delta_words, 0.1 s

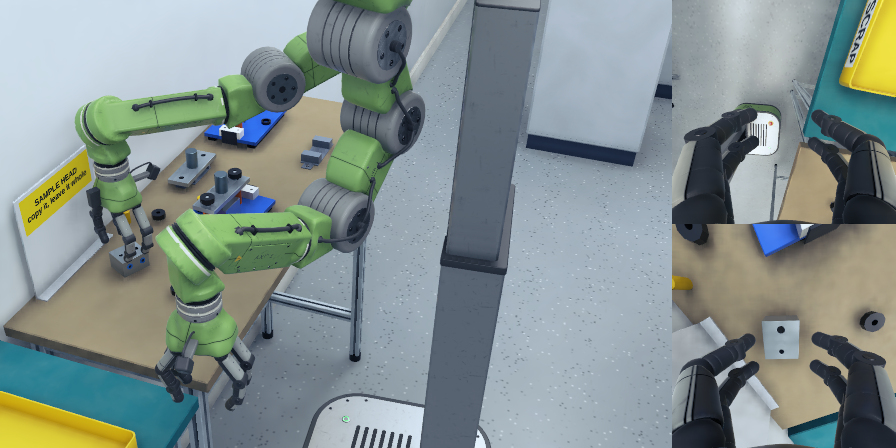R -379 894 1214, 0 100 0, 70 0 -71, 62, tips 19 -39 146, 18 39 146, -18 39 147, -18 -39 147. L -166 850 805, 0 100 0, -99 0 17, 60, tips 18 38 147, 18 -38 147, -18 -38 147, -18 38 147. Base. Camera 1836, 1 57 82, 100 -2 0

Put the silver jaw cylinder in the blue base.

R right 0 tipaway 0 open 1t500500500i500500500m500500500r500500500 L right 0 open 1i500500500m500500500r500500500 B500500500
